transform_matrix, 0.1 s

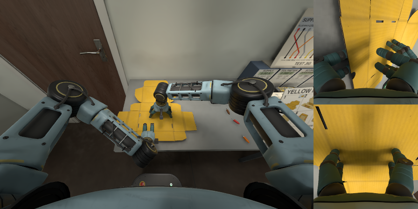R 493 -24 788, 9 0 -100, 0 100 0, 112, tips 18 -67 131, 19 65 131, -19 66 131, -19 -66 131. L 360 42 790, 64 0 -77, 77 0 64, 40, tips 19 28 113, 19 -28 112, -19 -28 112, -19 28 113. Base. Head 0 52. Camera 129 0 1354, 61 0 -79, 0 -100 0
right matrix: -0.996 0.002 0.089 0.493 0.003 1.000 0.002 -0.024 -0.089 0.002 -0.996 0.788; gripper: 0.112; thumb: 0.018 -0.067 0.131; index: 0.019 0.065 0.131; middle: -0.019 0.066 0.131; ring: -0.019 -0.066 0.131
left matrix: 0.000 0.765 0.643 0.360 1.000 -0.002 0.002 0.042 0.003 0.643 -0.765 0.790; gripper: 0.040; thumb: 0.019 0.028 0.113; index: 0.019 -0.028 0.112; middle: -0.019 -0.028 0.112; ring: -0.019 0.028 0.113
base: 0.000 0.000 0.000
head: 0.001 0.906

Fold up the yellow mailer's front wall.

right matrix: -0.996 0.000 0.087 0.491 0.000 1.000 0.000 -0.024 -0.087 0.000 -0.996 0.775; thumb: 0.018 -0.065 0.132; index: 0.019 0.066 0.132
left matrix: 0.000 0.766 0.643 0.363 1.000 -0.002 0.002 0.041 0.003 0.643 -0.766 0.794; thumb: 0.019 0.027 0.112; index: 0.019 -0.028 0.113; ring: -0.019 0.028 0.112
head: 0.003 0.906
